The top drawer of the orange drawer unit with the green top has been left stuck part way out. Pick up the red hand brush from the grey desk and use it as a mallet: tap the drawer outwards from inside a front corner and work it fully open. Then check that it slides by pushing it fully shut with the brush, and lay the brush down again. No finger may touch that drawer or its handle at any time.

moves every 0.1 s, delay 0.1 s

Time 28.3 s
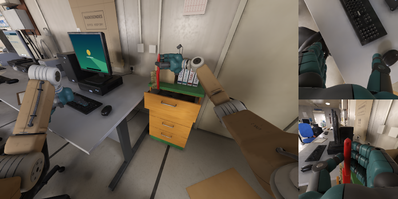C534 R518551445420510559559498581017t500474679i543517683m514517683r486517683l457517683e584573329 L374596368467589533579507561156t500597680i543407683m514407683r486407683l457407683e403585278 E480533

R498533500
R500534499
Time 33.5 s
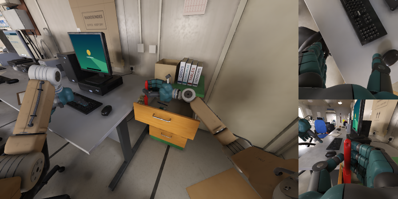C534 R495583401412510547547498588016t500475679i543517683m514517683r486517683l457517683e593606303 L374596368467589533579507561156t500597680i543407683m514407683r486407683l457407683e403585278 E480533

R494498486
R494498486
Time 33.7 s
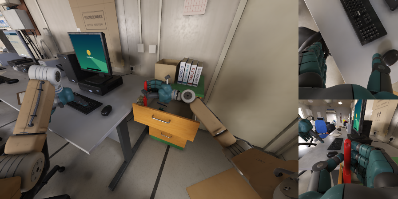C534 R494583398412510547547498588016t500475679i543517683m514517683r486517683l457517683e593607302 L374596368467589533579507561156t500597680i543407683m514407683r486407683l457407683e403585278 E480533

R495498488t500521492i500489495l500489495
R496498492
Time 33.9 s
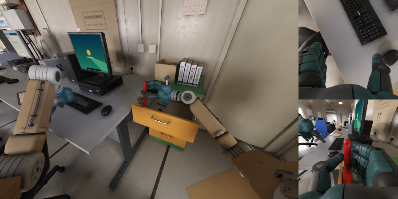C534 R493583395412510546546498589016t500475679i543517683m514517683r486517683l457517683e593608301 L375596368467589533579507561156t500597680i543407683m514407683r486407683l457407683e403585278 E480533

hold
hold
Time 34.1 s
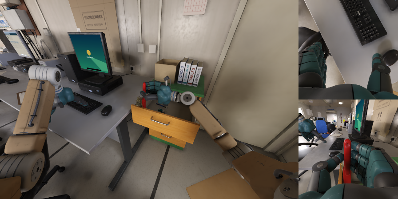C534 R492583394412510546546498589016t500475679i543517683m514517683r486517683l457517683e593609300 L375596368467589533579507561156t500597680i543407683m514407683r486407683l457407683e403585278 E480533

hold
R502495503
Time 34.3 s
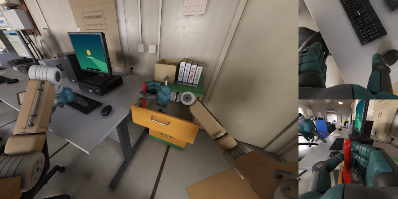C534 R492583394412510546546498589016t500475679i543517683m514517683r486517683l457517683e592609300 L374596368467589533579507561156t500597680i543407683m514407683r486407683l457407683e403585278 E480533

R504490508499499500500
R505479509501499500500
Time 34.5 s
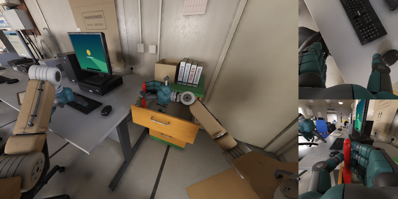C534 R492583395412510546546498589016t500475679i543517683m514517683r486517683l457517683e593608301 L375596368467589533579507561156t500597680i543407683m514407683r486407683l457407683e403585278 E480533

R504470507502499499500
R500459500504499498500
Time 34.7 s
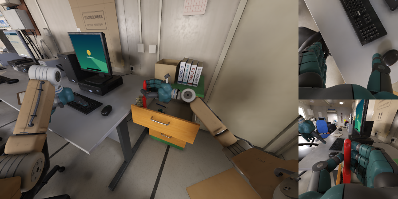C534 R493579397411510545545498589016t500475679i543517683m514517683r486517683l457517683e594606303 L375596368467589533579506561156t500597680i543407683m514407683r486407683l457407683e403585278 E480533

R497452492505500498500
R495449488505501498500
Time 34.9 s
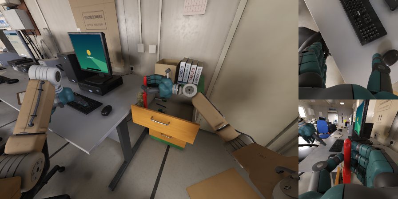C534 R493572398411510545544495590016t500475679i543517683m514517683r486517683l457517683e595601307 L375596368467589533579507561156t500597680i543407683m514407683r486407683l457407683e403585278 E480533

R494451486505500498500
R491456480506500497500
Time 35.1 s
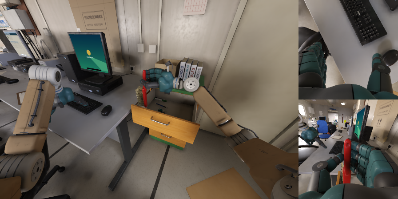C534 R493561395412510545545491589016t500475679i543516683m514517683r486516683l457517683e596596310 L375596368467589533579507561156t500597680i543407683m514407683r486407683l457407683e403585278 E480533

R487464472507500497500
R482477463508500497500
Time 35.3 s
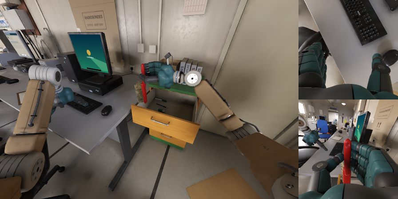C534 R491552392412511546544487589016t500475679i543517683m514517683r486516683l457517683e597592313 L375596368467589533579507561156t500597680i543407683m514407683r486407683l457407683e403585278 E480533

R479490457507500497500
R477498454507500498500
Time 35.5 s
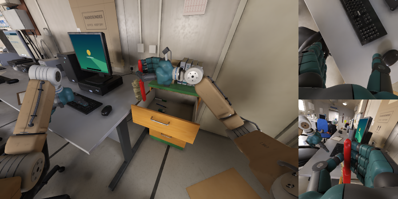C534 R487547385412510547544481588016t500475679i543516683m514516683r486516683l457517683e596591314 L375596368467589533579507561156t500597680i543407683m514407683r486407683l457407683e403585278 E480533

R477501454507499498500
R478506456507499497500
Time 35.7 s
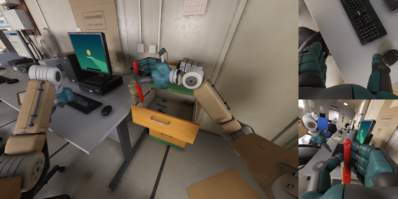C534 R483547375413510548544475586016t500475679i543516683m514516683r486516683l457516683e592596313 L375596368467589533579507561156t500597680i543407683m514407683r486407683l457407683e403585278 E480533

R479511459507499497500
R483521465507499497500
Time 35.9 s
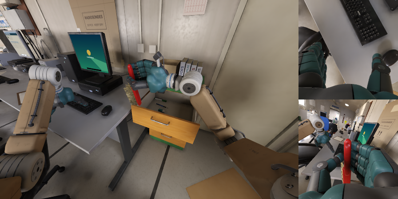C534 R478548366413509548544470585016t500475679i543516683m514516683r486516683l457516683e585603311 L375596368467589533579507561156t500597680i543407683m514407683r486407683l457407683e403585278 E480533

R487530473507499496500
R491537481507500496500
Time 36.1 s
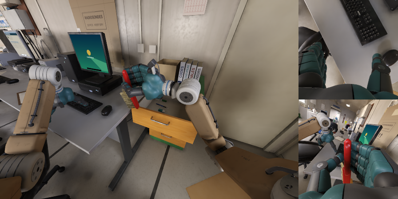C534 R474553358413508548543465583016t500475679i543516683m514516683r486516683l457516683e575613304 L375596368467589533579507561156t500597680i543407683m514407683r486407683l457407683e404585279 E480533

R494540487506500497500
R496541491506499497500
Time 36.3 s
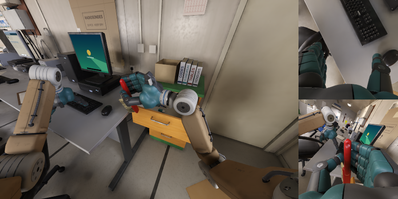C534 R472561354413508549542459581016t500475679i543516683m514516683r486516683l457516683e566623293 L375596368467589533579507561156t500597680i543407683m514407683r486407683l457407683e404585279 E480533

R497538493506499497500t500521493i500488495l500489496
R500530499505500497500
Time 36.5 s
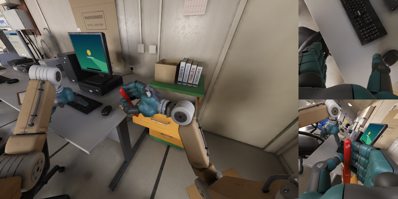C534 R471570352413507549541455579016t500475679i543516683m514516683r486516683l457516683e560630280 L375596368467589533579506561156t500597680i543407683m514407683r486407683l457407683e404585279 E480533

R504521506504500497500
R506511510503499498500
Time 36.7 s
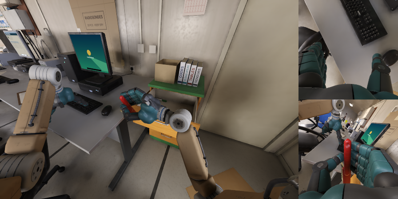C534 R471577352413507549540451577016t500474680i543516683m514516683r486516683l457516683e558633271 L375597368467589533579506561156t500597680i543407683m514407683r486407683l457407683e404585279 E480533

R507505512503499499500
R508501515503500499500
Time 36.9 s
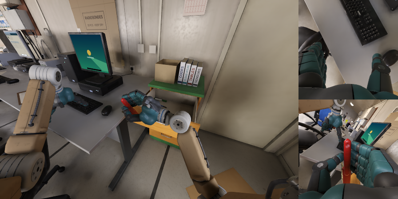C534 R472581354413507549539449577016t500474680i543516683m514516683r486516683l457516683e561633271 L375597368467589533579506561156t500597680i543407683m514407683r486407683l457407683e404585279 E480533

R509500518502500498500
R512500523503500498500
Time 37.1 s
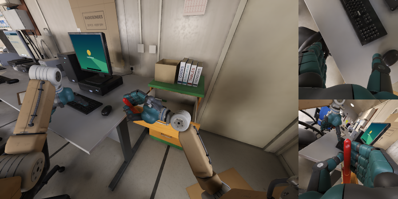C534 R474581358413507549538447576016t500474680i543516683m514516683r486516683l457516683e566631274 L375597368467589533579506561156t500597680i543407683m514407683r486407683l457407683e404585279 E480533

R515502530505501498500
R518504535506501497500l500491496
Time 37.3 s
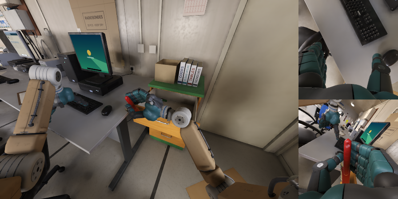C534 R476582362413507548538447576017t500474680i543516683m514516683r486516683l457516683e573629279 L375596368467589533579506561156t500597680i543407683m514407683r486407683l457407683e404585279 E480533

R518503536506501497500
R518502536506501497500
